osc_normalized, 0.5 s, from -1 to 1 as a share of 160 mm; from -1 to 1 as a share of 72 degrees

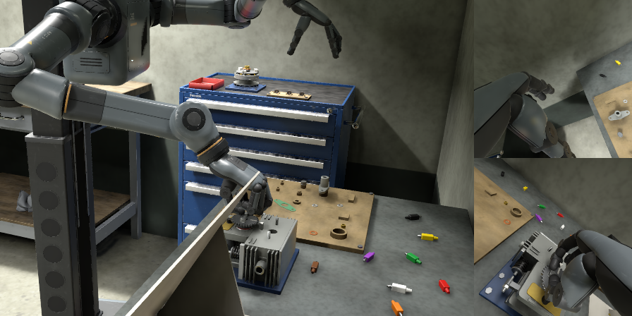R 476 -484 88, 5 2 -100, 99 -16 4, 0, tips 17 35 107, 25 57 109, 6 44 66, -13 40 58. L 606 -13 363, 0 0 -100, -100 0 0, 96, tips 17 13 122, 29 -106 123, 6 -107 125, -18 -107 121. Base. Camera 523 -1417 522, -7 95 -32, 99 9 4

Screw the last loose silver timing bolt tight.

[-0.015, -0.007, -0.001, 0.002, -0.002, -0.761, 1.00, 0.000, 0.000, 0.000, 0.000, 0.000, 0.000, 0.000, 0.007, -0.009, 0.000, 0.006, -0.005, 0.000, 0.000, 0.000, 0.000, 0.000, 0.000, -1.00, 0.000, 0.000, 0.000, 0.000, 0.000, 0.000, 0.000, 0.000, 0.000, 0.000, 0.000, 0.000, 0.000, 0.000, 0.000]
